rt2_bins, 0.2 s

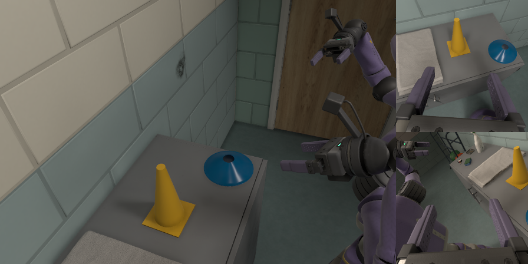R 345 -66 469, -16 97 -19, 93 8 -36, 68. L 147 310 472, 84 19 -50, 16 -98 -11, 68. Camera -77 691 867, 64 -45 -63, -61 -79 -5

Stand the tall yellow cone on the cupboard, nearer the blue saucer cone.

0 129 128 128 128 128 128 0 128 128 127 128 128 128 0
